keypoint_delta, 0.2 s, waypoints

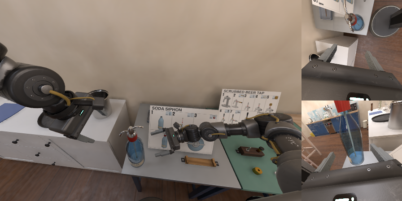R 24 527 268, -96 21 -17, -18 0 98, 110. L -186 293 212, 14 95 27, -21 29 -93, 87. Base. Camera 698, 0 64 77, 100 0 0

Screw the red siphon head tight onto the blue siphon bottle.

R523495506501498498500499498 L500499501500500500500500501
